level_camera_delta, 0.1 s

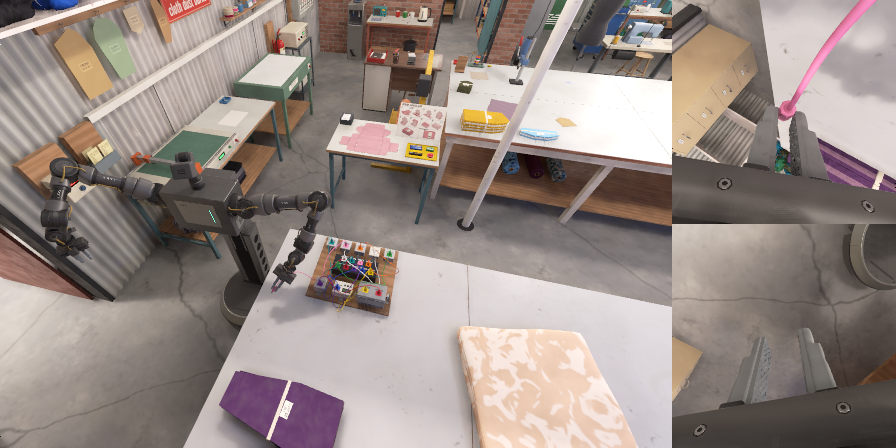R -1276 1219 849, 1 100 -1, 84 0 55, 27. L -330 1364 759, -57 67 -47, 81 39 -43, 12. Base. Camera 2391, -1 75 66, 100 1 0

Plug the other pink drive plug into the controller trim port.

R501500500 L538441516525478520488 B500500500
